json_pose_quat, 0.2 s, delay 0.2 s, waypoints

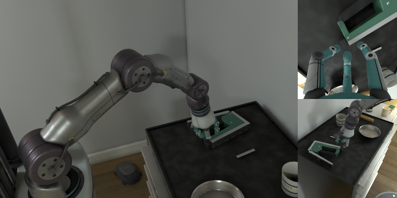R 541 157 63, 21 7 -97, 72 -69 11, 34, tips 0 -25 123, 28 16 131, 12 -7 99. Camera 214 -641 837, 15 81 -57, 96 -25 -11
{"arm": {"position": [0.541, 0.157, 0.063], "rotation": [0.012, 0.912, 0.395, 0.113], "gripper": 0.034, "thumb": [0.000, -0.025, 0.123], "index": [0.028, 0.016, 0.131], "middle": [0.012, -0.007, 0.099]}}

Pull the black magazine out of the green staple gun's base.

{"arm": {"position": [0.545, 0.156, 0.062], "rotation": [-0.007, 0.979, 0.196, 0.061], "gripper": 0.033, "thumb": [0.000, -0.024, 0.123], "index": [0.028, 0.017, 0.131], "middle": [0.012, -0.007, 0.098]}}
